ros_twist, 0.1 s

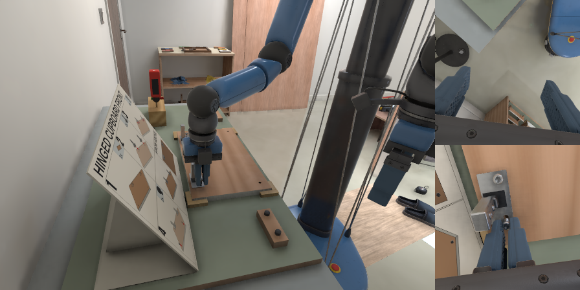R 541 -278 65, 0 0 -100, -73 68 0, 10. L 516 112 219, 2 -4 -100, -99 16 -3, 94. Base. Camera 980 40 483, -74 -46 -49, -55 84 4

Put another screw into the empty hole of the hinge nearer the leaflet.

right_twist: {linear: {x: -0.003, y: -0.005, z: -0.016}, angular: {x: 0.00, y: 0.00, z: 0.00}}
right_gripper: {position: 0.000}
left_twist: {linear: {x: 0.000, y: 0.000, z: 0.000}, angular: {x: 0.00, y: 0.00, z: 0.00}}
left_gripper: {position: 0.094}
cmd_vel: {linear: {x: 0.000, y: 0.000}, angular: {z: 0.00}}
